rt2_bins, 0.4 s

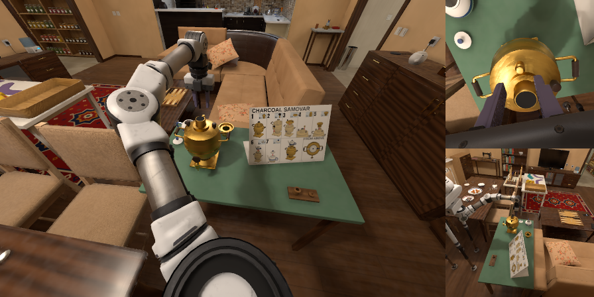R 858 135 317, -1 1 -100, -8 -100 0, 40. Base. Camera 251 5 659, 70 4 -71, 6 -100 0

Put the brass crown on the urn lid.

0 128 128 128 128 128 128 163 135 122 133
